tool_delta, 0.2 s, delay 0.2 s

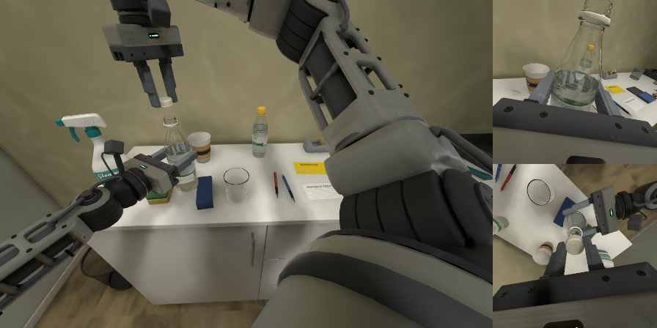R -174 111 373, 1 100 0, -56 0 -83, 30. L -169 252 383, 46 0 89, 89 0 -46, 62. Camera 445, 0 61 80, 100 0 0

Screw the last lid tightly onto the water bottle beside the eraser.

R500499502500500500470 L501500500500500500490
